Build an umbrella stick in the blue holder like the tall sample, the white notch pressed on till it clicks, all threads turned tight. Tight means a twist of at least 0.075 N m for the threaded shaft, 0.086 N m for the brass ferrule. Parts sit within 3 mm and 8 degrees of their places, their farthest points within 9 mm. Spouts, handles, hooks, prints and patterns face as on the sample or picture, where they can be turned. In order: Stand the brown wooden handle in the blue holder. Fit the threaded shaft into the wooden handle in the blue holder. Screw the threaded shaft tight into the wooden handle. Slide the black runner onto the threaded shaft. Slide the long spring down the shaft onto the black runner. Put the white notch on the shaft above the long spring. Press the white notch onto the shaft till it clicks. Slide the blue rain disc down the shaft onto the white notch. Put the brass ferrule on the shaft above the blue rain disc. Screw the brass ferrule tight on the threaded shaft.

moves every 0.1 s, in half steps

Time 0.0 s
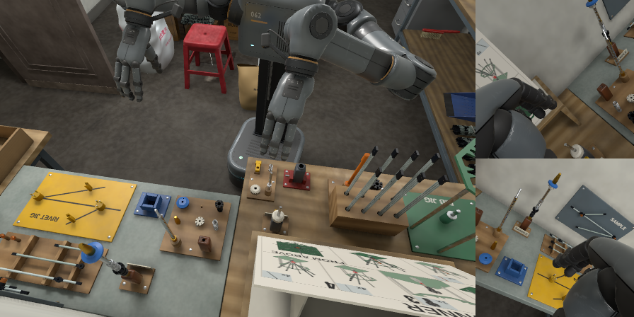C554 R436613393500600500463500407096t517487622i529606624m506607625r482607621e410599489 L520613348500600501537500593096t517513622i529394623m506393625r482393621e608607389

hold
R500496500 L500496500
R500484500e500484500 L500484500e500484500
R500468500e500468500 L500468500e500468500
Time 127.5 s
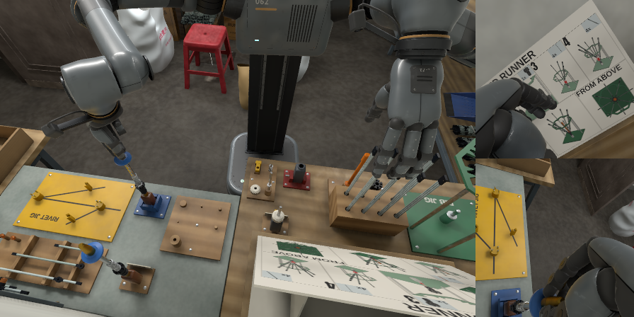C554 R427621341516597481437525573008t517533623i525559625m506558624r487542556e414566419 L558587319500600500508500600096t517513622i529394623m506393625r482393621e630581384

R500500500500502500500
hold
Rt500508498i500495498m500497498r500501500
Rt500503499i500498499m500499499
Rt500499500i500501500m500501500r500499500
Rt500499500i500501500m500502500r500499500
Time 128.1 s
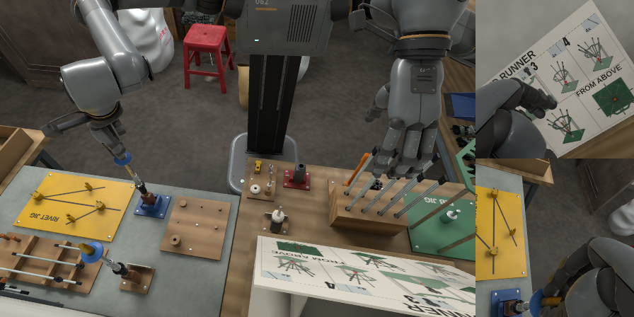C554 R427621341516597481437525573011t517532623i525560625m506558624r487542556e414566419 L558587319499600500508500600096t517513622i529394623m506393625r482393621e630581384

R500500502500494500500t500498500i500502500m500502500
R498500500500466500500t500498500i500503500m500503500
R498500498500434500500t500495500i501507500m500506500r500500502
R498498498498408500500i501505500r500499505e488486536
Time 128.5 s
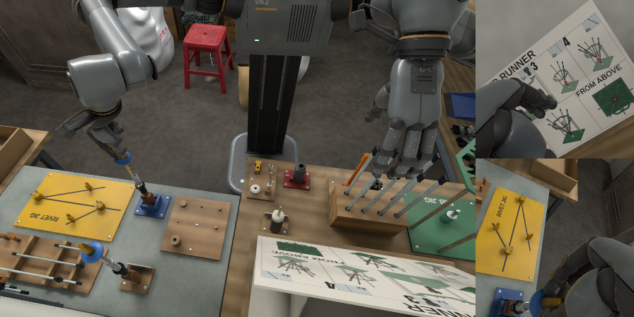C554 R427621341522597488415525547018t517528623i525564625m506563624r487542557e413566421 L558587319499600500508500600096t517513622i529394623m506393625r482393621e630581384

R498498498498392500500t500498500r500499505
R498498498500386502500r500499506
R500498496500386502500r500499506
R502498494498386500500m500501500
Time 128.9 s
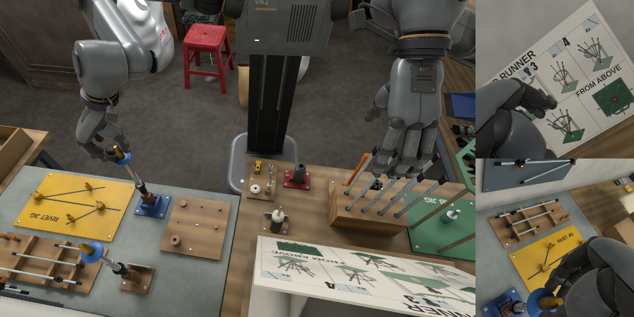C554 R427621341524597510409526467022t517527623i525566625m506565624r487540565e410564431 L558587319499600500508500600096t517513622i529394623m506393625r482393621e630581384

R502498496498384500500
R502498496498384502500m500501501
R504498498500386500500
R504498498500386500500
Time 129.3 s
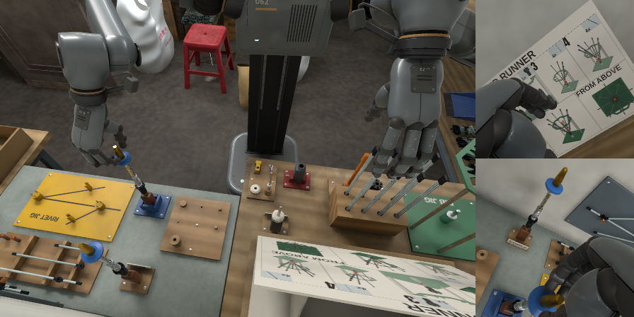C554 R427621341508596525468527409022t517527623i525566625m506566625r487540566e408562439 L558587319499600500508500600096t517513622i529394623m506393625r482393621e630581384

R504500496498386500500e502490504
R504500498498386500500
R504498500498384502500
R504500502500384502500
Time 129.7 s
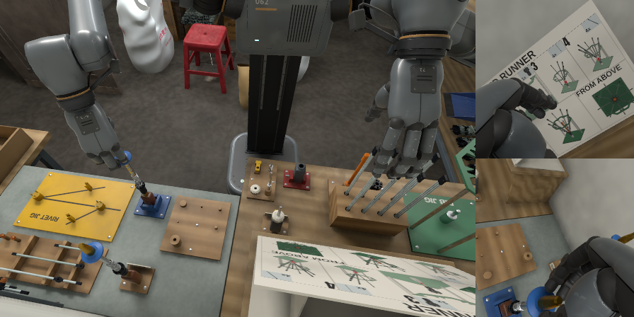C554 R427621341486597522549526417022t517527623i525566625m506566625r487540566e409562438 L558587319499600500508500600096t517513622i529394623m506393625r482393621e630581384

R504500502500386502500
R504500502500384502500
R502500504500384502500
R502500504500384502500
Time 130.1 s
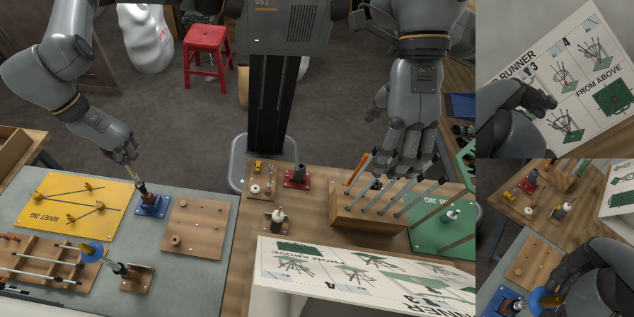C554 R427621341474596504595526485022t517527623i525566625m506566625r487540566e410565428 L558587319500600500508500600096t517513622i529394623m506393625r482393621e630581384

R502500506500384502500e517514448
R500502506502384502500
R498500504500386502500
R496500504500386504500e514508470
